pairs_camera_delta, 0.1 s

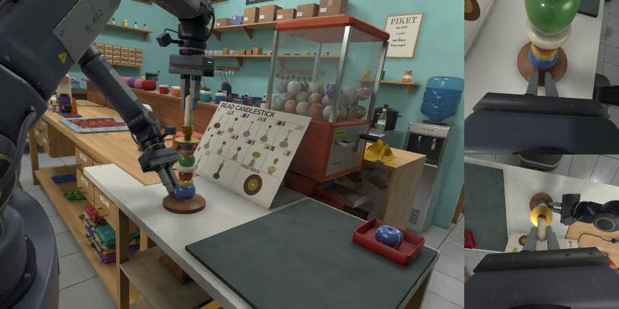R -110 -129 734, -9 96 26, -83 -21 52, 19. L -169 98 824, 46 87 -17, -59 16 -79, 13. Base. Camera 355, 9 -96 -26

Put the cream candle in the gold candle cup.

R: position x=+0 y=+5 z=+2 rotation rx=+0.1 ry=+0.0 rz=+0.0 grip=-6 | L: position x=-2 y=+7 z=+2 rotation rx=+0.4 ry=-0.2 rz=+0.5 | base forward=+0 left=+0 turn_left=+0.0
